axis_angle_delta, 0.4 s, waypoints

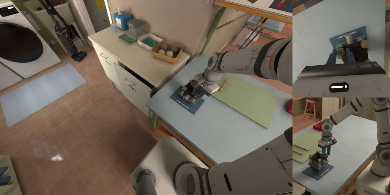R 404 215 131, 0 0 -100, 25 97 -1, 30. Base. Camera -27 197 626, 38 37 -85, 69 -72 0

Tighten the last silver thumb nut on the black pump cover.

position: 0.0 0.0 0.0; rotation: 0.00 0.00 1.00 31.8; gripper: 2.0
base: 0.0 0.0 0.0
